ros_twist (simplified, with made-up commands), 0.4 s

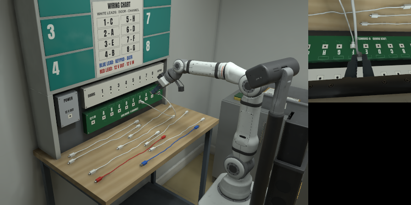R 576 -32 208, 67 7 -74, -9 100 1, 11. Base. Camera -236 1134 774, 52 -75 -41, -81 -58 2

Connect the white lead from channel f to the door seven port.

twist: {linear: {x: 0.100, y: -0.145, z: 0.058}, angular: {x: -0.01, y: 0.00, z: -0.33}}
gripper: {position: 0.000}
cmd_vel: {linear: {x: 0.000, y: 0.000}, angular: {z: 0.000}}
